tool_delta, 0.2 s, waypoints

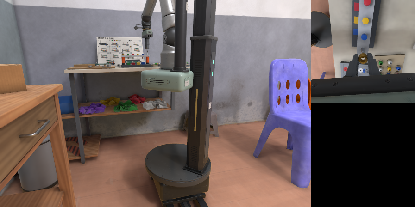R -67 -80 1461, 1 100 0, -40 0 92, 19. Base. Camera 876, 0 26 97, 100 1 0

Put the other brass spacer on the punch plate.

R500500508500500500481 B500500500
